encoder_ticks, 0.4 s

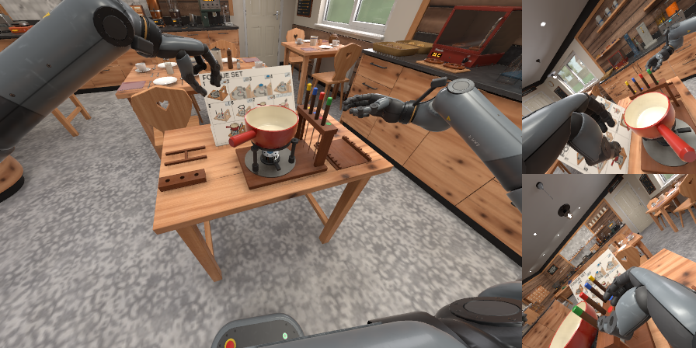R joints 21 78 -3 84 141 -53 26, 623 -365 1041, 8 98 -17, 99 -9 -7, 29, tips 17 25 123, 26 70 124, 6 70 125, -13 40 67. L joints 75 62 -40 104 90 -60 10, 629 60 1125, 21 -26 -94, -61 72 -34, 26, tips 17 -25 123, 25 -68 125, 6 -68 124, -13 -40 67. Torso joints 530. Base. Camera 130 -11 1286, 70 -9 -71, -13 -99 0
2291,2931,2014,3004,3650,1440,2349,29,17,25,123,26,70,124,6,70,125,-13,40,67,2903,2754,1588,3227,3074,1371,2164,26,17,-25,123,25,-68,125,6,-68,124,-13,-40,67,530,0,0,2048

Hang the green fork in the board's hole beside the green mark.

2304,2932,2019,2947,3662,1390,2327,70,17,3,124,27,90,124,6,90,125,-13,40,66,2904,2754,1588,3226,3074,1370,2164,26,17,-26,123,26,-68,125,6,-68,125,-13,-40,67,529,0,0,2048
